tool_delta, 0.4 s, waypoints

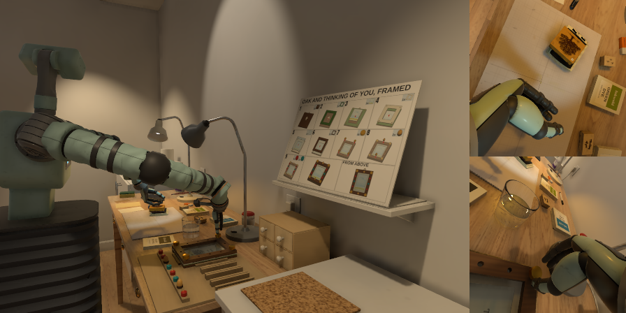R -67 377 1101, 0 100 -2, 4 2 100, 29, tips 13 18 104, 17 60 105, 3 60 105. L -357 333 1386, 88 42 23, 47 -85 -24, 13, tips 10 -16 105, 17 -43 105, 3 -42 105. Base. Camera 445, 0 9 100, 100 1 0

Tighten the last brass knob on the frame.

R501502501499500445501t500499500m500501500 L501500500500500500499t500500500i500501500m500501500 B500500500
